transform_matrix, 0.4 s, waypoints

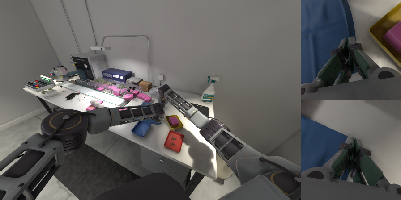R 768 -378 787, 38 -19 -90, -44 -90 0, 2. L 619 -281 789, 49 -32 -81, -53 -85 1, 2. Camera 98 -25 1352, 78 -27 -56, -33 -95 0
right matrix: 0.814 -0.439 0.382 0.768 -0.395 -0.899 -0.191 -0.378 0.427 0.004 -0.904 0.787; gripper: 0.002
left matrix: 0.687 -0.533 0.494 0.619 -0.425 -0.846 -0.321 -0.281 0.589 0.010 -0.808 0.789; gripper: 0.002

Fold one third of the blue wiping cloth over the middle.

right matrix: 0.815 -0.438 0.379 0.770 -0.389 -0.899 -0.202 -0.374 0.430 0.018 -0.903 0.797; gripper: 0.000
left matrix: 0.690 -0.532 0.490 0.622 -0.415 -0.846 -0.335 -0.276 0.593 0.028 -0.805 0.800; gripper: 0.001
